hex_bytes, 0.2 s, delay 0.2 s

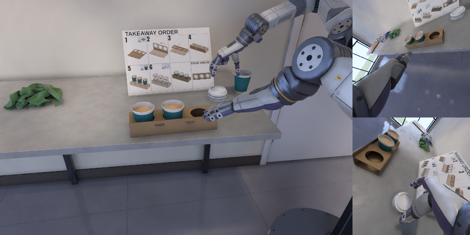R 212 391 997, 0 100 0, -100 0 0, 93, tips 15 -7 124, 24 101 125, 6 101 125, -10 40 66, -21 39 59. L 166 325 459, 0 100 0, 76 0 -65, 31, tips 56 -104 75, 27 -144 96, 5 -156 100, -18 -144 98, -40 -123 85. Base. Camera 1279, 0 52 85, 100 0 0

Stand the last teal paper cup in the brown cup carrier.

65C69180480C8148BF07D800800800800800800800800800800800800800800800800800800800800800AE8800800800800800800800800800800800800800800800800800800
